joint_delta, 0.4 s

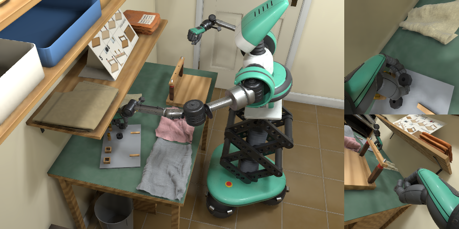R joints -5 65 27 91 128 -69 -70, 477 -417 163, 31 41 -86, 53 68 51, 0, tips 35 65 102, 20 42 64, 5 40 64, -10 38 59, -22 37 55. L joints 89 40 -91 52 97 -42 -15, 711 296 38, 0 1 -100, -92 38 0, 29, tips 15 -23 125, 24 -68 126, 6 -66 125, -10 -42 56, -22 -41 51. Torso joints 197. Base. Camera 133 1469 1286, 18 -72 -67, -97 -25 0

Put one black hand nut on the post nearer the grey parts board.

R500500501500500500500500t500500501i500500500m500500500r500499500l500500500 L528548483598448494596485t501488497i499508498m501504499r500501501l500500500 B500500500
